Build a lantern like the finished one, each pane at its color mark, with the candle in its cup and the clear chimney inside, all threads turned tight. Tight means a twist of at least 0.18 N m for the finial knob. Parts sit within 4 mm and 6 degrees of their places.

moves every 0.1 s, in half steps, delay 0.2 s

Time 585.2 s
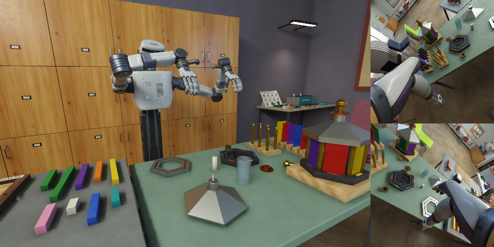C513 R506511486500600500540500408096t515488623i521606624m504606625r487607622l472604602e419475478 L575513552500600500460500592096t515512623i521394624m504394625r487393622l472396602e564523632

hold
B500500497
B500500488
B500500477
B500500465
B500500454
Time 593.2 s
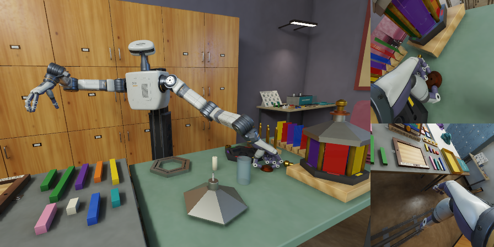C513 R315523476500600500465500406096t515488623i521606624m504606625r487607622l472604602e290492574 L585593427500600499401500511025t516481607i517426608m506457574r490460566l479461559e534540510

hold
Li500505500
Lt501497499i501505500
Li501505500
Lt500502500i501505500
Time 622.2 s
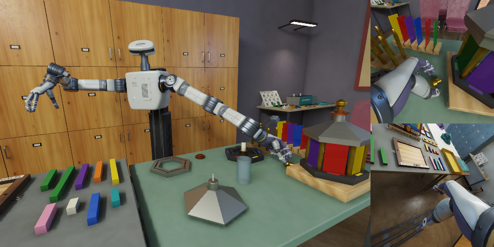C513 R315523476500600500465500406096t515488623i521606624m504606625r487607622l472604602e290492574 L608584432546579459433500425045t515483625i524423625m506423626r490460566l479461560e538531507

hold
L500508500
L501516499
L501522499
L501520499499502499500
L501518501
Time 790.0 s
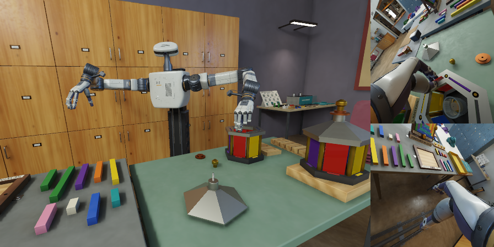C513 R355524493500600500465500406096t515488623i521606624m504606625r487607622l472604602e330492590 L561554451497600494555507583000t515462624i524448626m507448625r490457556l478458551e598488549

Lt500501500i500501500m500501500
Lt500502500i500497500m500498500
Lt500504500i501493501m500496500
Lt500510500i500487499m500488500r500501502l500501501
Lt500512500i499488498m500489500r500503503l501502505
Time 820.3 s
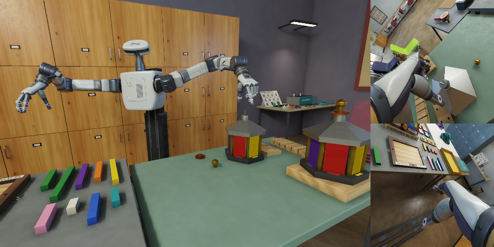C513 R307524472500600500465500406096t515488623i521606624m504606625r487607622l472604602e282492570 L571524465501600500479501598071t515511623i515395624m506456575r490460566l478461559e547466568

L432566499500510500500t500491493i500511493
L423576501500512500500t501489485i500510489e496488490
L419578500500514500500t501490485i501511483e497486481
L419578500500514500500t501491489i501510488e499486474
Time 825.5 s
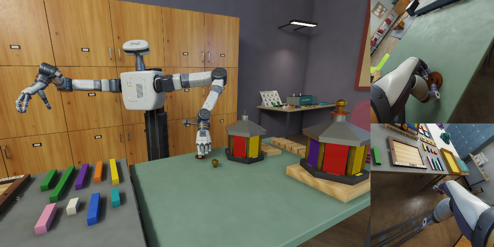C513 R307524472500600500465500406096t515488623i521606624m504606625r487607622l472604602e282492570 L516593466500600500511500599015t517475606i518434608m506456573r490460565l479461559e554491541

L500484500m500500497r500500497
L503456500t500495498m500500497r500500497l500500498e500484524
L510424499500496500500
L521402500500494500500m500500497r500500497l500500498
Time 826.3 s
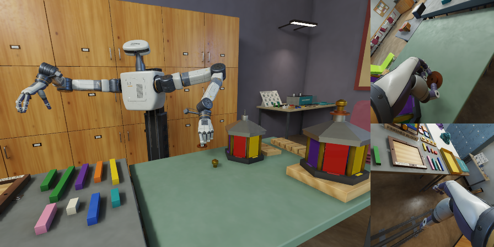C513 R307523472500600500465500406096t515488623i521606624m504606625r487607622l472604602e282492570 L521574466500600500506500600014t517474607i518434608m506456566r491460558l479461553e552477552

L582416499500478500500
L582416499500478500500m500499498r500499499l500499499e477444534
L582416499500478500500e480458534
L582418499500478500500
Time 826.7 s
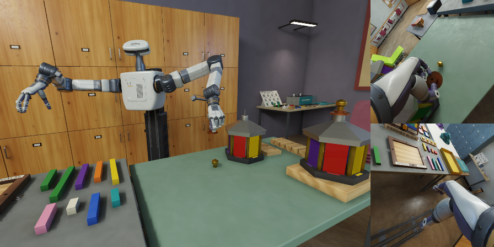C513 R307523472500600500465500406096t515488623i521606624m504606625r487607622l472604602e282492570 L536556466500600500492500600015t517474607i518434608m506455564r490459557l478459552e548464559

L584418500500478500500r499499499
L584418500500478500500
L582416499500478500500
L582418499500478500500
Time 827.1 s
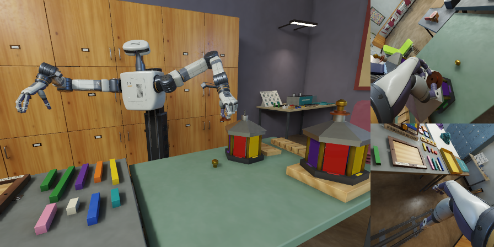C513 R307524472500600500465500406096t515488623i521606624m504606625r487607622l472604602e282492570 L552540465501600500477500597015t517474607i518434608m506455562r490458556l478459551e545459565

L577434499500478500500
L567466499500482500500
L547504498500486500500
L526534499
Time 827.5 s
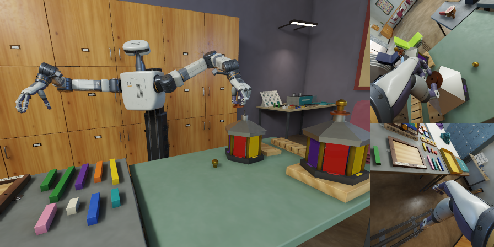C513 R307524472500600500465500406096t515488623i521606624m504606625r487607622l472604602e282492570 L567526465500600500463500593015t517474607i518434608m506455562r489458556l478459551e545459567

L507540499
L500526500
hold
hold
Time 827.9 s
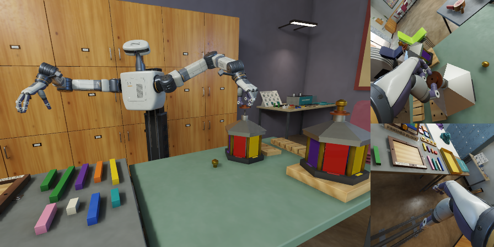C513 R307524472500600500465500406096t515488623i521606624m504606625r487607622l472604602e282492570 L572531465500600500459500591015t517474607i518434608m506455562r489458556l478459551e546460565

hold
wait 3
L503502503503500506500
L503502503504500510500
L504506502502500509500
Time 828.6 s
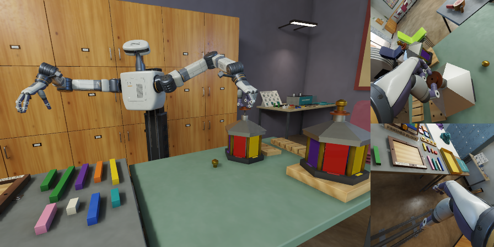C513 R307524472500600500465500406096t515488623i521606624m504606625r487607622l472604602e282492570 L572532465500600500459500591015t517474607i518434608m506455562r489458556l478459551e546461565

L501510499
L500510500
hold
L500502500
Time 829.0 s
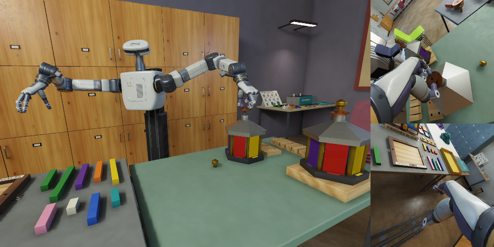C513 R307523472500600500465500406096t515488623i521606624m504606625r487607622l472604602e282492570 L572533465496600501459497591015t517474607i518434608m506455562r489458556l478459551e547463565

hold
L500502500
hold
hold
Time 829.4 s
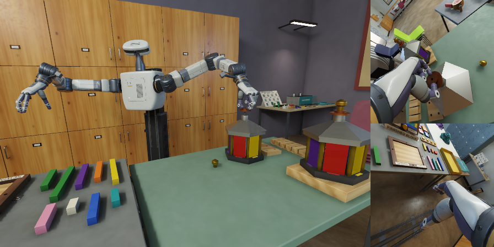C513 R307524472500600500465500406096t515488623i521606624m504606625r487607622l472604602e282492570 L572534465496600501459497591015t517474607i518434608m506455562r489458556l478459551e547463564

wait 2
L500510500
L500522500
L500528500
L500526500
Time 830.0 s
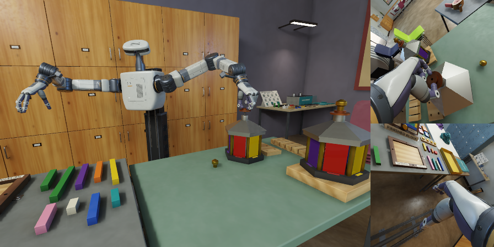C513 R307524472500600500465500406096t515488623i521606624m504606625r487607622l472604602e282492570 L572535466496600501459497591015t517474607i518434608m506455562r489458556l478459551e547463564

L500516500
hold
hold
L500502500
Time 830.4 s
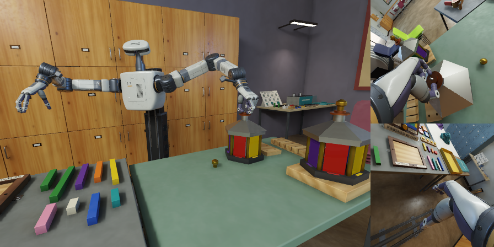C513 R307524472500600500465500406096t515488623i521606624m504606625r487607622l472604602e282492570 L572539465496600501459497591015t517474607i518434608m506455562r489458556l478459551e547464563

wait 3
Lt500497498i501504499
Lt500499500i500501500
Lt500502500i500498500
Lt499505502i499496500
Lt499508501i499492500m500501503r500501502l500501502
Lt499506500m500501506r501503503l500501504
Lt499502499m500500507r500501506l500501503
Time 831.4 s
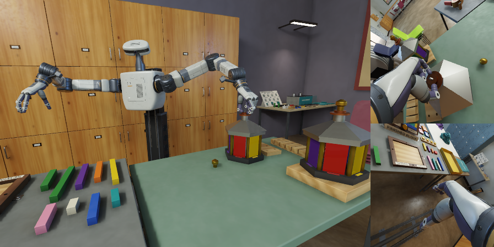C513 R307524472500600500465500406096t515488623i521606624m504606625r487607622l472604602e282492570 L572539465496600501459497591021t517479608i517429608m506455563r490458557l478459552e547464563

Lt500500499i500499500m500500506l501501505
Lm500500506r500501503l501501504
Lr500500502l501501504
Lr500500502
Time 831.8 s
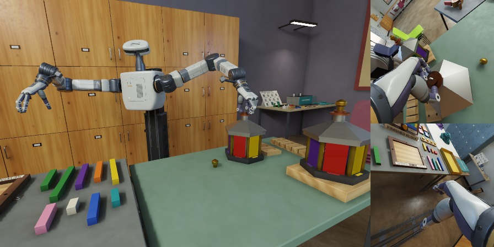C513 R307524472500600500465500406096t515488623i521606624m504606625r487607622l472604602e282492570 L572539466496600501459497591026t516481607i517425608m506456571r490460563l478461557e547464563

Lr500500502
L500488500r500500502
L500468500
L500452500
L501450501m500500501
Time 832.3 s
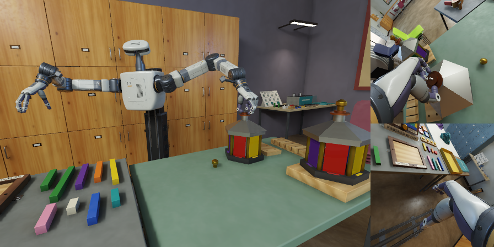C513 R307524472500600500465500406096t515488623i521606624m504606625r487607622l472604602e282492570 L572538465496600501459497591026t517481607i517425608m506456574r490460565l479461559e547464564

L500462500
L500482500
hold
hold
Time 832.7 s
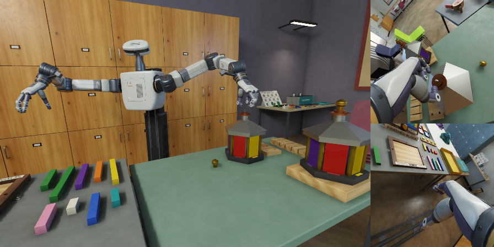C513 R307524472500600500465500406096t515488623i521606624m504606625r487607622l472604602e282492570 L572530466496600501459497591026t517481607i517425608m506456574r490460566l479461559e546462565

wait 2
Lt500501504i500497506m500501504
Lt502509512i501487514m499495522
Lt501520517i503476516m499472544
Lt497527512i504476510m500448544
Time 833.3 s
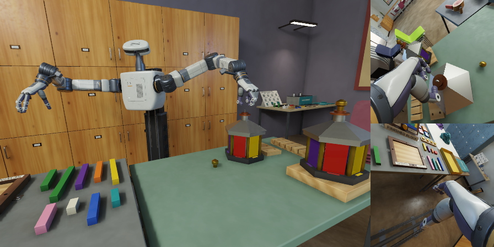C513 R307524472500600500465500406096t515488623i521606624m504606625r487607622l472604602e282492570 L572529466496600501459497591027t517482609i517423612m506457577r490460566l479461559e546462565

Lt498521504i505487503m501448526
Lt498512499i505496500m501463507
Li503497499m501482500
hold
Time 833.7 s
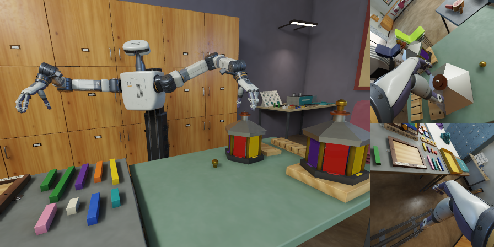C513 R307524472500600500465500406096t515488623i521606624m504606625r487607622l472604602e282492570 L572529466496600501459497591093t516509624i521397625m506405626r490460566l479461559e546462565

hold
L480514486t500495501i500507501m500506500
L459528472t500489501i500516501m500512500
L437544457499500499500t500485501i500515501m500512500
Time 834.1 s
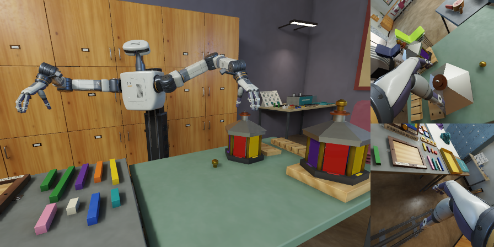C513 R307524472500600500465500406096t515488623i521606624m504606625r487607622l472604602e282492570 L572530465496600501459497591096t515512623i524394624m506394625r490460566l479461559e546462565

L428552449t500487500i500512500m500512500
L419556446500500497500t500488500i500512500m500512500
L419556446500500497500t500487500i500512500m500512500
L419556446t500494500i500505500m500512500
